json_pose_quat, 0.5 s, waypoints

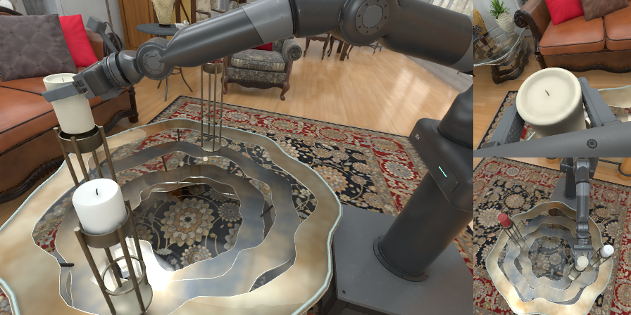R 1010 317 901, 89 29 -34, 31 -95 0, 64. Camera 532 719 1109, 17 -81 -57, -96 -26 8
{"arm": {"position": [1.010, 0.317, 0.901], "rotation": [0.090, -0.809, -0.129, -0.566], "gripper": 0.064}}

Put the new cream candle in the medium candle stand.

{"arm": {"position": [1.009, 0.318, 0.864], "rotation": [0.090, -0.809, -0.128, -0.567], "gripper": 0.054}}
